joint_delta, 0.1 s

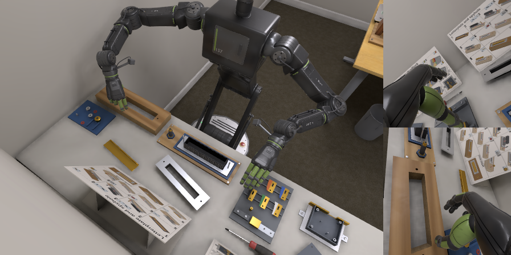R joints 67 68 -71 92 96 -64 -33, 482 -345 101, -10 -13 -99, 61 78 -16, 60, tips 15 9 124, 24 84 126, 6 85 126, -10 40 66, -21 39 59. L joints 1 61 -5 120 27 -42 38, 512 340 153, 50 -3 -86, -86 8 -50, 96, tips 15 12 123, 21 -106 124, 4 -106 125, -13 -107 122, -28 -104 102. Torso joints 467. Base. Camera 947 337 1007, -48 -29 -83, -55 83 3

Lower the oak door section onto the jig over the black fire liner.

R488499496500487520520501t500500500i500500500m500500500r500500500l499500499 Lt500500500 B500500500
